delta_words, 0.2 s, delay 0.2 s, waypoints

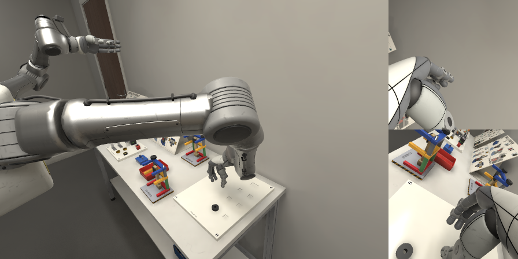R 50 564 677, 0 100 0, -54 0 84, 38, tips 14 24 134, 26 78 136, 7 78 135, -11 43 71. L -353 -10 951, 99 11 11, 12 -12 -99, 104, tips 9 10 133, 25 -112 135, 7 -113 135, -11 -113 131. Base. Camera 684, -4 42 91, 100 9 0

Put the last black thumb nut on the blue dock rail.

R right 8 down 52 near 4 ccw 1 open 1t500500500i500500500m500500500r500500500 L right 0 tipaway 0 B500500500
